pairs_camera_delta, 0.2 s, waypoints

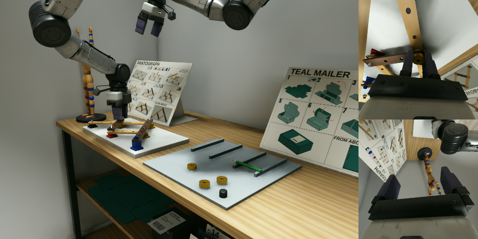R -128 -359 1139, -34 86 37, -50 16 -85, 94. L -238 -15 1130, 1 97 25, 43 -23 87, 24. Camera 336, -1 -97 -25

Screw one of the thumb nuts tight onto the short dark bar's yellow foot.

R: position x=-1 y=+0 z=+0 rotation rx=-0.3 ry=+0.4 rz=-0.2 | L: position x=-1 y=+2 z=-1 rotation rx=+0.2 ry=+53.2 rz=+14.0 grip=-24
